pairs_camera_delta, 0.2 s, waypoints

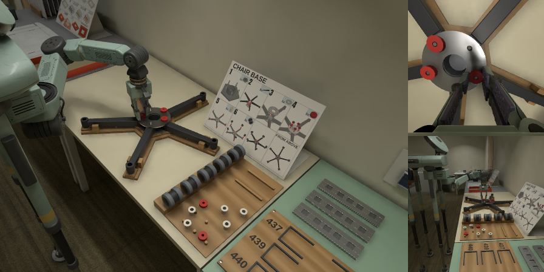R -255 -94 1225, -5 75 66, -85 31 -43, 26. Base. Camera 828, 6 -75 -66

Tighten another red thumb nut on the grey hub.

position x=+0 y=-1 z=+0 rotation rx=-1.6 ry=+21.4 rz=+18.7 grip=-26 | base forward=+0 left=+0 turn_left=+0.0
